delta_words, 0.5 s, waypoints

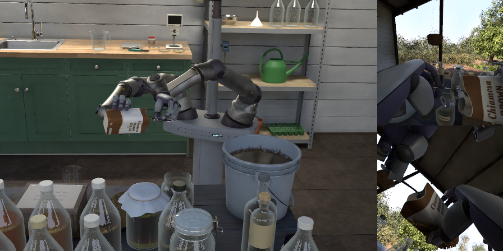R -219 538 1488, 6 10 -99, 15 -98 -10, 78, tips 18 1 137, 27 97 139, 6 93 138, -16 96 134. L -82 562 1516, -18 65 -73, -71 43 56, 0, tips 18 -41 112, 24 -58 113, 6 -37 101, -11 -28 77. Camera 856, 1 35 94, 100 -3 0

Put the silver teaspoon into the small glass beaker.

R right 0 tipaway 0 close 16t499517500i500496500m500492499r500499500 L right 0 tipaway 0t500500499i500501499m500499503r500500501
